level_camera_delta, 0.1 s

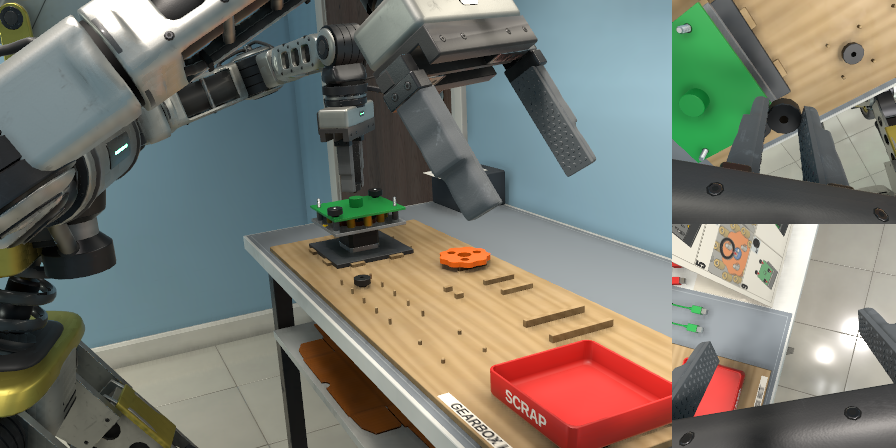R 108 90 403, 40 83 -38, -68 0 -73, 110. L 7 227 1051, 0 100 1, -40 1 -92, 25. Base. Camera 378, -2 27 96, 100 8 0

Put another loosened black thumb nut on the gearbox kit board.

R500500500500500500500 L479500477499535501490
